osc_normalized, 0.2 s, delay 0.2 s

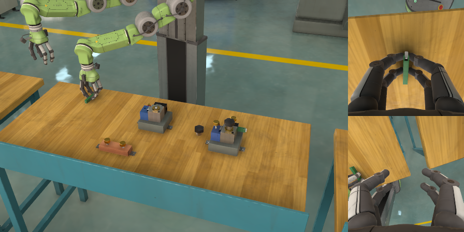R 525 -406 172, 0 0 -100, -9 -100 0, 69, tips 18 -43 146, 18 42 147, -18 42 147, -18 -42 147. L 475 -150 15, 0 0 -100, -17 99 0, 6, tips 19 11 146, 18 -10 146, -18 -11 146, -18 11 146. Base. Camera 1565 1081 991, -68 -46 -57, -55 83 -2

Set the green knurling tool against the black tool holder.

[0.036, 0.233, -0.087, 0.003, -0.011, 0.193, 0.22, 0.000, 0.016, -0.001, 0.000, -0.006, 0.004, 0.000, -0.003, 0.004, 0.000, 0.003, 0.004, -0.017, 0.127, 0.208, -0.002, -0.001, -0.170, 1.00, 0.000, 0.000, 0.000, 0.000, 0.000, 0.000, 0.000, 0.000, 0.000, 0.000, 0.000, 0.000, 0.000, 0.000, 0.000]
